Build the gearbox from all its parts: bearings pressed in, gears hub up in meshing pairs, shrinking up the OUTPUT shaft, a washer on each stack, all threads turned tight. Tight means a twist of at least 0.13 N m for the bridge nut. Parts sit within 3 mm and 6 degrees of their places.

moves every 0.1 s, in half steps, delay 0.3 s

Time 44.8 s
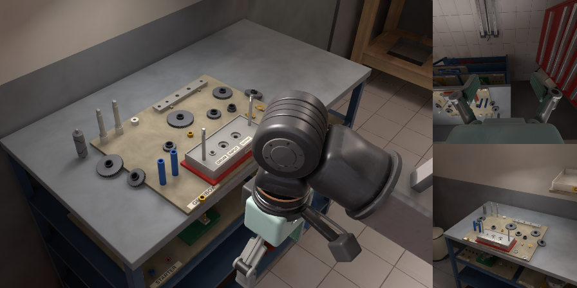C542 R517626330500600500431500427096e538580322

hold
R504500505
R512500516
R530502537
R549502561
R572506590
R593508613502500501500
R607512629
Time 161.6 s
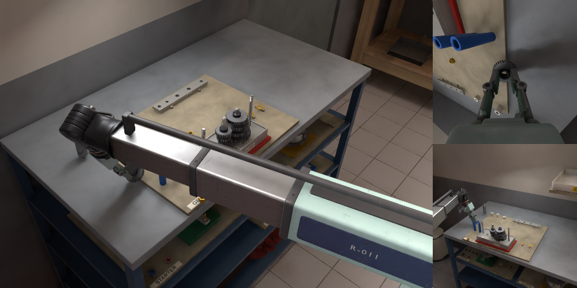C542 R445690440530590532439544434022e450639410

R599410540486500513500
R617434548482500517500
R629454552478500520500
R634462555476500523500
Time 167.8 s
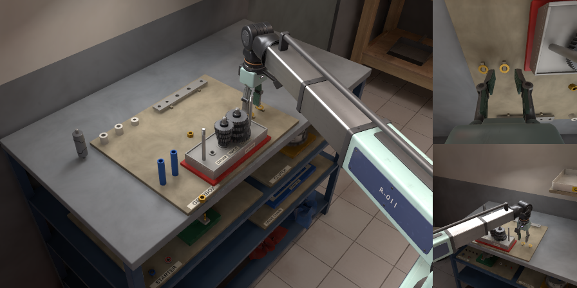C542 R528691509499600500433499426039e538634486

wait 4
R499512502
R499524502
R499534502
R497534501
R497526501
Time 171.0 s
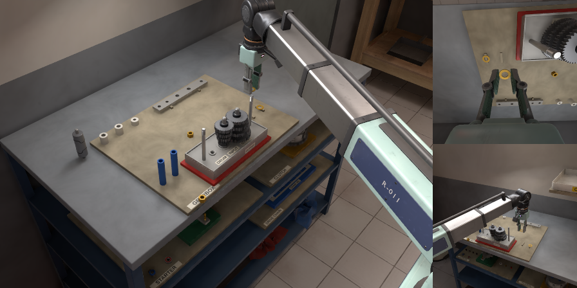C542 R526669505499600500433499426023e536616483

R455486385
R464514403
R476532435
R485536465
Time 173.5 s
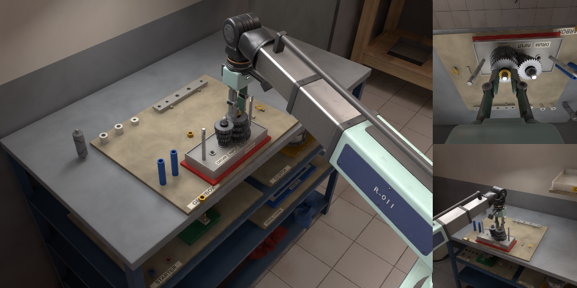C542 R514669474499600500433499426023e527616453

hold
hold
hold
R500494500
R500484500
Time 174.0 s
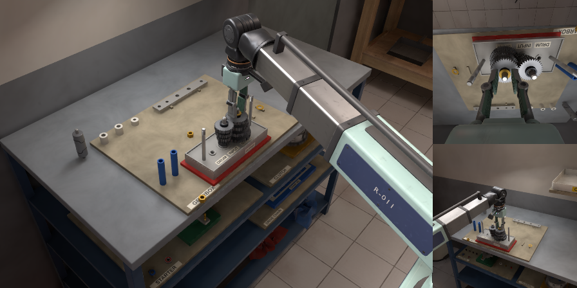C542 R514669474499600500433499426034e527616453

R503464504
R505440512
R518430535500500500503
R533436566500500500503
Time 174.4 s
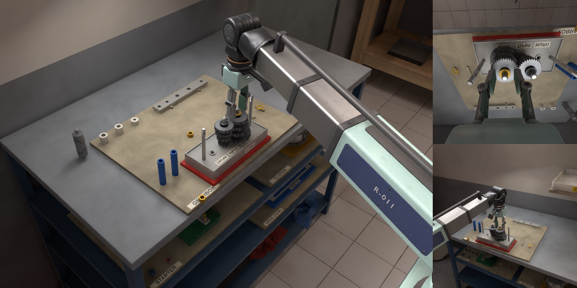C542 R514668474499600500433499426036e527616453

R547462594500500500503
R555490612
R560516619
R561534622
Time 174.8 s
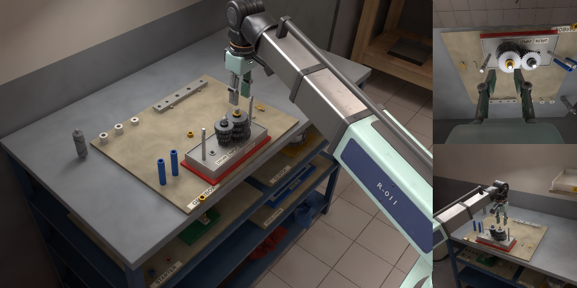C542 R516659479499600500433499426039e529607458

R560550617
R555566609
R549588595
R539606578
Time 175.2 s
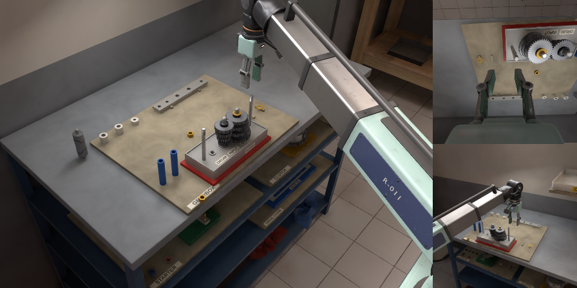C542 R525659497499600499433499426039e536607475

R529614556
R518612535
R510594519
R505572507
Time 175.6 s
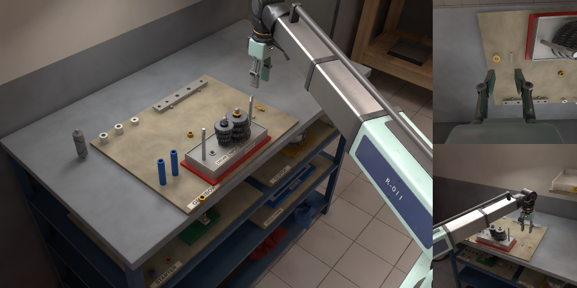C542 R533672513499600499433499426039e543618491

R501546503
hold
hold
hold
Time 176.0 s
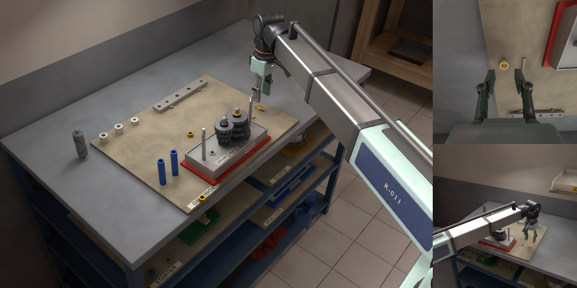C542 R536688518499600500433499426039e545632495

hold
hold
hold
hold
hold
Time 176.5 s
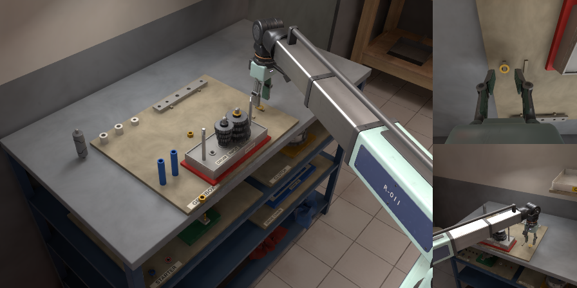C542 R536691518499600500433499426039e545635495

hold
R500512500
R499524502
R499536502
R499536502
R500526500
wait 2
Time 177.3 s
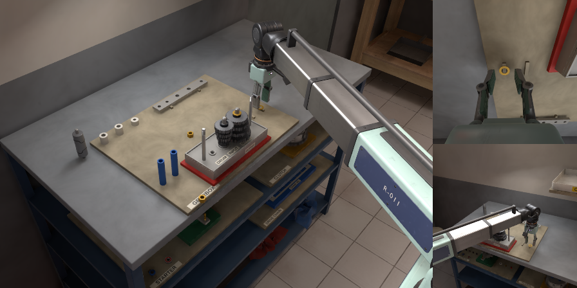C542 R536694518499600500433499426039e544637495

hold
R500500500500500500474
hold
hold
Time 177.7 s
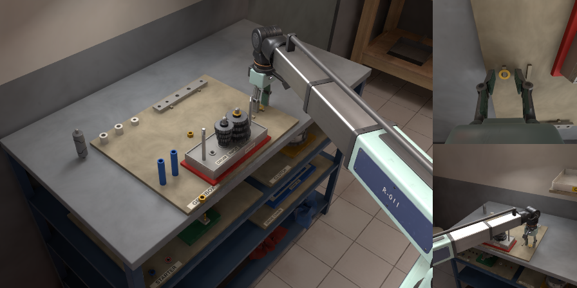C542 R536697518499600500433499426039e544640495

hold
hold
hold
hold
hold
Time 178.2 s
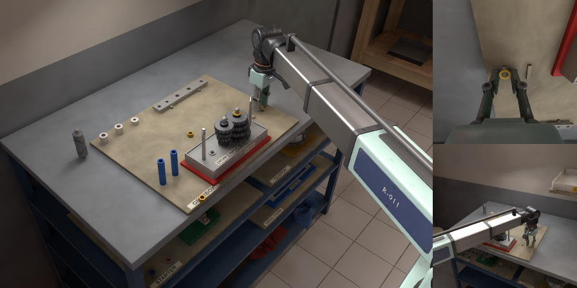C542 R536697518499600500433499426023e544640495

R500490500
R500476500
R499448497
R498422495
R492396486
R485380474
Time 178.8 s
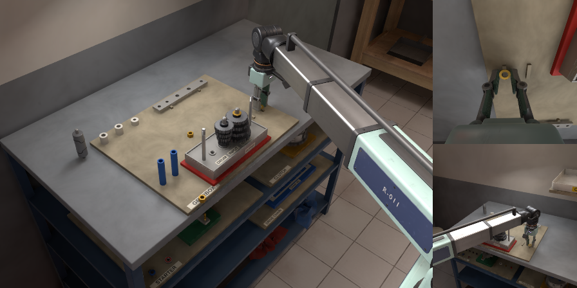C542 R536696518499600500433499426023e544639495

R474376456
R465382438
R454400418
R446418402
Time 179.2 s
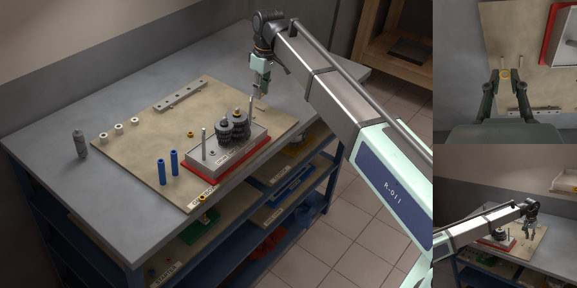C542 R535681516499600500433499426023e544626493

R438438391
R433454384
R432468379
R430476378
